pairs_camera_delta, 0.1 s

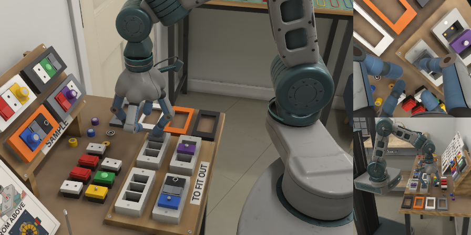R -78 21 883, 0 81 58, -23 57 -79, 48, tips 0 -33 129, 32 0 157, 0 34 127, -33 0 158. Base. Camera 1453, 0 -81 -58

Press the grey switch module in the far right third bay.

position x=+1 y=+13 z=+9 rotation rx=+0.2 ry=-0.1 rz=+0.3 grip=+1 thumb thumb_x=+0 thumb_y=+0 thumb_z=+0 index index_x=+1 index_y=+0 index_z=+1 middle middle_x=+0 middle_y=-1 middle_z=+0 ring ring_x=+0 ring_y=+0 ring_z=+0 | base forward=+0 left=+0 turn_left=+0.0
